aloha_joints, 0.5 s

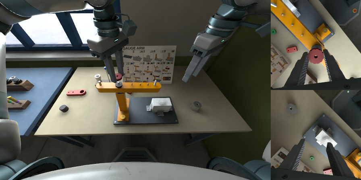R joints 112 51 -80 127 -62 103 -135, 429 -241 304, 0 0 -100, -58 82 0, 57. L joints 113 28 -82 122 117 -95 154, 427 76 305, 1 0 -100, -85 53 0, 39. Torso joints 652. Base. Head 0 50. Camera 131 -2 565, 64 0 -77, 0 -100 0
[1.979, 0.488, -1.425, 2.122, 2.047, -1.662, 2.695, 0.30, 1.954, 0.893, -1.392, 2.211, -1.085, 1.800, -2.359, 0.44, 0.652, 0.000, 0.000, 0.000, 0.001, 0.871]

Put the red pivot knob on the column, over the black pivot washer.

[1.971, 0.491, -1.429, 2.133, 2.041, -1.650, 2.703, 0.23, 1.954, 0.894, -1.392, 2.212, -1.085, 1.799, -2.359, 0.44, 0.652, 0.000, 0.000, 0.000, 0.000, 0.871]
